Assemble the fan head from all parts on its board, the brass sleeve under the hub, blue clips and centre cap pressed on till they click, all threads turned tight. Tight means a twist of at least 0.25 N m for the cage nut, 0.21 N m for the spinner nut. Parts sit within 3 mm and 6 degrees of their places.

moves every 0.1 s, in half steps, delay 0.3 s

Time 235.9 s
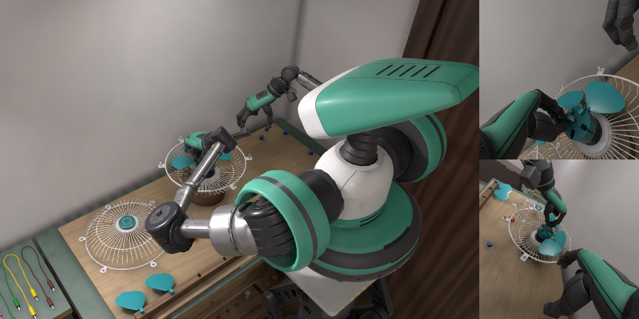C542 R523734552500600500402500483078t515500624i523593625m506593625r490540565l478539559e616703518 L475741520483598510557518420000t515461624i523445626m506449624r490457556l478458551e468704414

hold
L500498500500500500500
hold
L500500500500502500500
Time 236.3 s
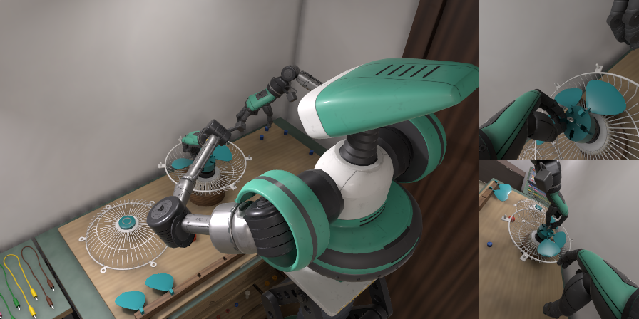C542 R523734553500600500402500483078t515500624i523593625m506593625r490540565l478539559e616703518 L475742521490599503558509419000t515461624i523445626m506449624r490457556l478458551e469703417

L499500501500508500500
L500500503500516500500
L499500504500526500500t501490497i498511496
L499500507500534500500
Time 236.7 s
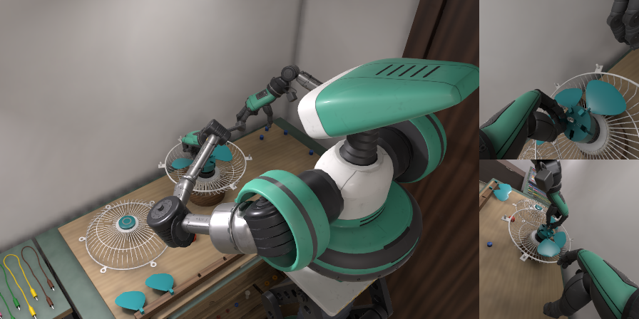C542 R523734553500600500402500483078t515500624i523593625m506593625r490540565l478539559e616703518 L475742521490599503557509418000t515461624i523445626m506449624r490457556l478458551e468703417

L497500508500538500500
L500500508501540499500
L500502508501538499500t502488496
L500502508500538500500t502489496
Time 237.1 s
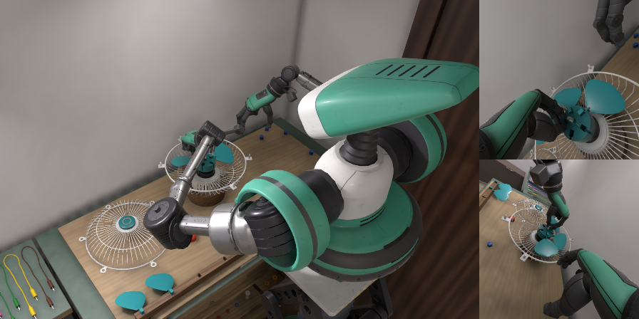C542 R523734553500600500402500483078t515500624i523593625m506593625r490540565l478539559e616703518 L475743522490599505542508409000t515461624i523445626m506449624r490457556l478458551e467702415

L501502507500538500500
L501502507501540499500m500501500
L501502507501540499500t502489496i498511495e493484504
L503500508500538500500t503487496i497512495m500502499
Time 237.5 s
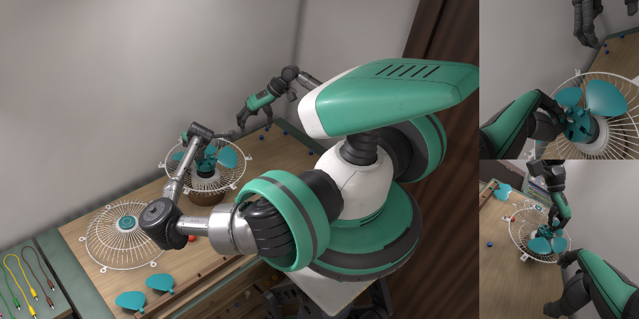C542 R523734552500600500402500483078t515500624i523593625m506593625r490540565l478539559e616703518 L475743524492599507514508401000t515461624i524445626m506449624r490457556l478458551e464700413

L503500508500538500500t503485495i497513495m500503498
L504500507500540500500t503487496i497512495m500502499
L504502507500540500500t503486495m499502499
L504502507500538500500t503485494i497513494m499503498
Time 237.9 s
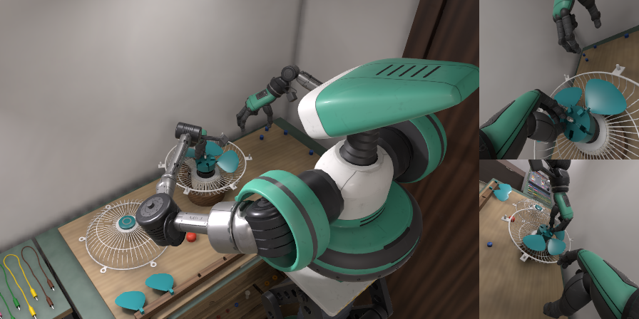C542 R523734552500600500402500483078t515500624i523593625m506593625r490540565l478539559e616703518 L475743526495599509485509401000t515461624i524446625m506449625r490457556l478458551e463696414

L504502507500538500500t503486495m500502499
L506500506500536500500t503485494m500503498
L504500504501528501500m500503499
L503500503501520501500
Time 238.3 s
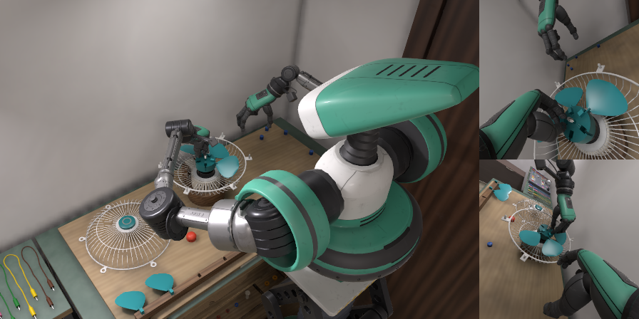C542 R523734552500600500402500483078t515500624i523593625m506593625r490540565l478539559e616703518 L477743528498599510458508410000t515461624i524446626m506449624r490457556l478458551e465696418

L501500501500510500500t503487495m500502499
Lt503485495
Lt503490497i498510496m500500499
hold
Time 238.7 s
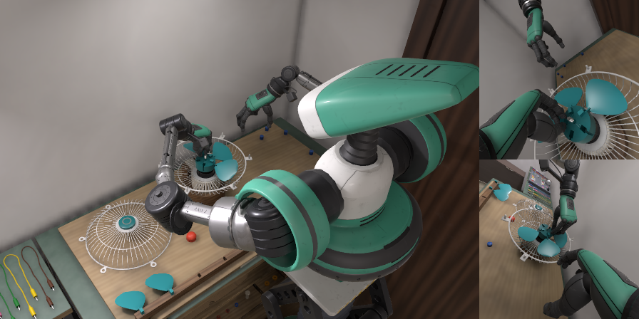C542 R523734553500600500402500483078t515500624i523593625m506593625r490540565l478539559e616703518 L478743528500599511439509421000t515461624i524446625m506450624r490457556l478458551e468695422

hold
Lt503490497m500501500
Lt501495499i498505498
Lt500501500i499500500m500501500
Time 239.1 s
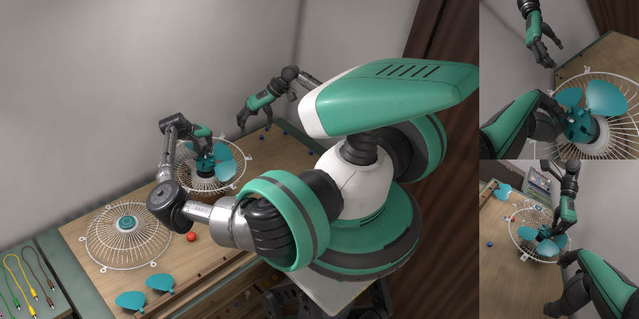C542 R523734552500600500402500483078t515500624i523593625m506593625r490540565l478539559e616703518 L478743528501599511438509422000t515461624i524446625m506449624r490457556l478458551e468695423

Li500499500m500499500
Lt500502500i500499500m500498500
Lt500502500i500498500m500496500
Lt500504500i500497500m500496500
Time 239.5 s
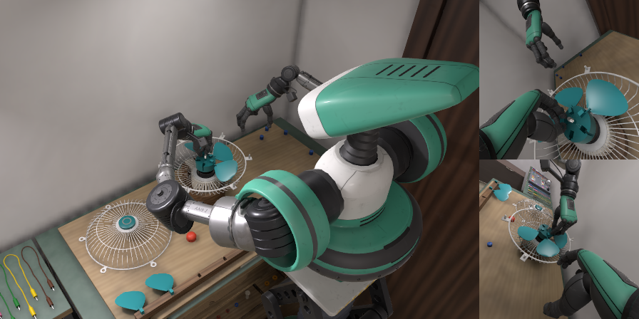C542 R523734552500600500402500483078t515500624i523593625m506593625r490540565l478539559e616703518 L478743528500599511439509422000t515462624i524445626m506449624r490457556l478458551e468695423

L500500500t500510500i500491499m500489500r500501502l500500502
Lt501511500i500493499r500502506l500501504
Lt501511500m500493501r500501505
Li499499500r500501503l501502505
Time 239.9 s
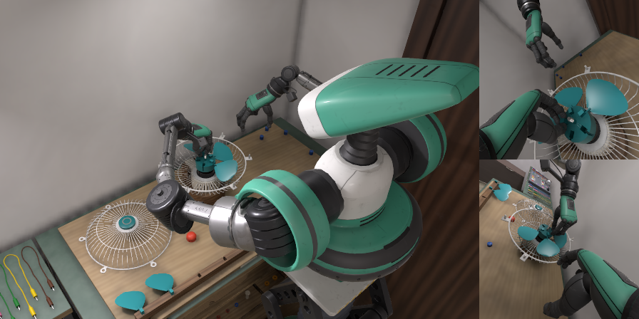C542 R523734553500600500402500483078t515500624i523593625m506593625r490540565l478539559e616703518 L478743529500599511439509422004t514463624i524442626m506446624r490457556l478458551e468695423

Lt500505501r500502503
Lr500502504
L499498499t500502501r500501503l500500502
Lt500500501r500500502
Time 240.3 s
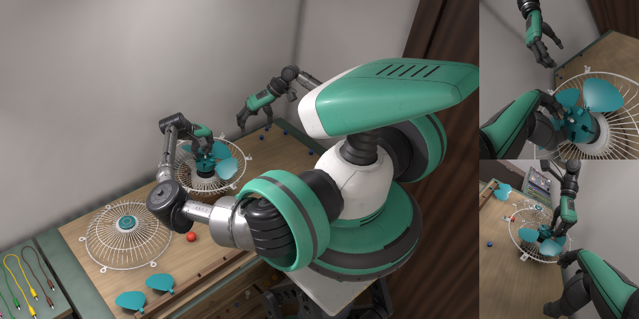C542 R523734553500600500402500483078t515500624i523593625m506593625r490540565l478539559e616703518 L478743529500599511439509422023t515474624i524436625m506436625r490459561l478460555e468695423

Lt500499500
L500498500t500498500r500499501
L500488500t500498500r500499501l501501501
L501470499t500498500
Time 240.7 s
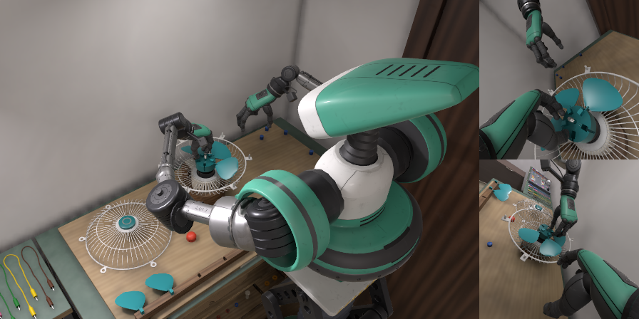C542 R523734553500600500402500483078t515500624i523593625m506593625r490540565l478539559e616703518 L478743528500599510439508422025t515476625i523436625m506436625r490461565l478460559e468695423

L499460476t500497500
L493458442500496500500
L489462415497494500500t500498500e452490415
L489464404496494499500
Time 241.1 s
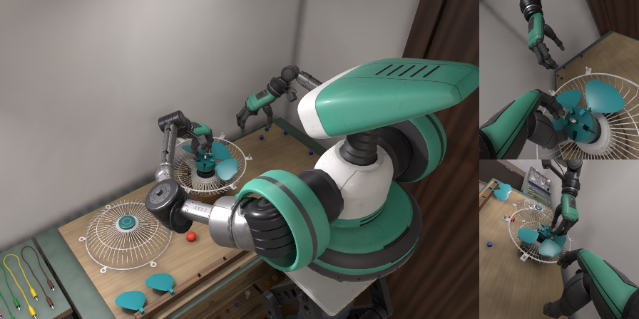C542 R523734553500600500402500483078t515500624i523593625m506593625r490540565l478539559e616703518 L478740528500599510439509422022t515474625i523436625m506436625r490460566l479461560e467694423

L489470401497494497500
L487480400497494497500
L487494400496494499500
L487510402496494499500
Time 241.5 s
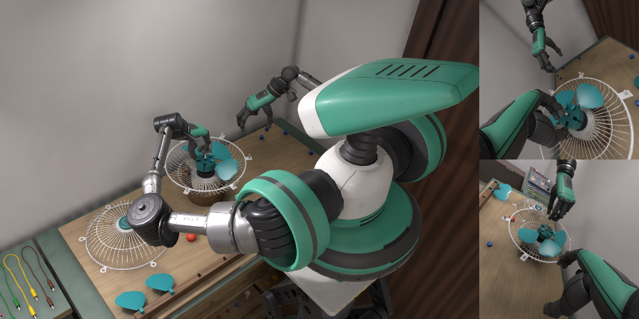C542 R523734552500600500402500483078t515500624i523593625m506593625r490540565l478539559e616703518 L476732513499600510441507419020t515471625i523436625m506436625r490460566l479461560e458692407

L487524402496494499500
L489534404496494499500
L489540407496494499500
L489546409496494499500
